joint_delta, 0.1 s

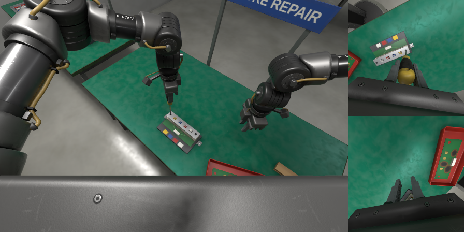R joints 94 45 -118 126 -68 -12 78, 396 -299 963, 0 0 -100, -100 0 0, 26. L joints 96 0 -110 85 -70 8 97, 518 19 1008, 0 0 -100, 98 21 0, 32. Torso joints 849. Base. Head 0 60. Camera 116 0 1528, 50 0 -87, 0 -100 0

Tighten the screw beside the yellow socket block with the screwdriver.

R500500500499500501499500 L519493464506536520235468 B500500500
